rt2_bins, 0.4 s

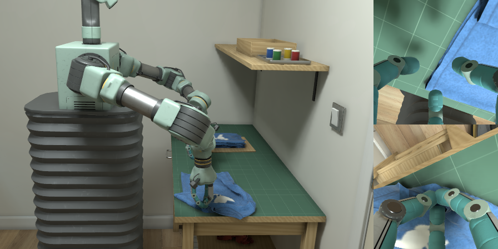R 428 -152 34, 7 1 -100, -55 84 -3, 0, tips 0 -5 147, 6 2 148, -8 6 146. L 439 187 88, 2 0 -100, 83 -56 2, 42, tips 0 29 147, 25 -15 146, -25 -15 147. Base. Camera 277 -1345 672, 6 96 -28, 100 -6 3

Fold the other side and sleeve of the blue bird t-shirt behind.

0 128 128 128 128 128 128 189 128 128 128 128 128 128 128 128 128 119 140 123 128 129 144 180 128 128 128 128 128 128 128 128 128 128 128 128
